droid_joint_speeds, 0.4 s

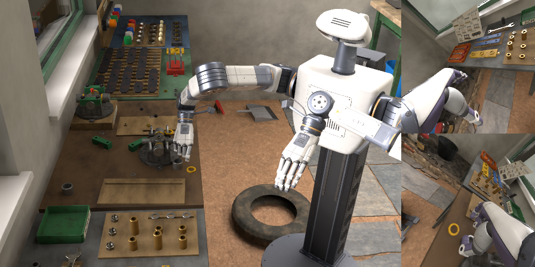R joints 107 10 124 117 -78 -85 -164, 353 -443 66, 0 0 -100, 79 62 0, 29, tips 16 17 107, 16 77 107, 6 43 74, -10 40 66, -21 39 60. L joints 102 35 -80 123 70 -97 85, 476 73 302, 0 0 -100, -100 0 0, 96, tips 15 12 123, 21 -106 124, 4 -106 125, -13 -107 122, -28 -104 102. Torso joints 681. Base. Camera 1435 559 1085, -64 -56 -52, -66 75 1

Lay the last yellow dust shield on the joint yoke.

[-0.22, 0.02, 0.19, 0.00, 0.31, 0.04, -0.04, 0.70, 0.000, 0.000, 0.000, 0.000, 0.000, 0.000, 0.000, 0.000, 0.000, 0.000, 0.000, 0.000, 0.000, 0.000, 0.000, -0.01, 0.00, -0.01, 0.00, -0.01, 0.00, 0.00, 0.00, 0.000, 0.000, 0.000, 0.000, 0.000, 0.000, 0.000, 0.000, 0.000, 0.000, 0.000, 0.000, 0.000, 0.000, 0.000, 0.003, 0.000, 0.000, 0.000]
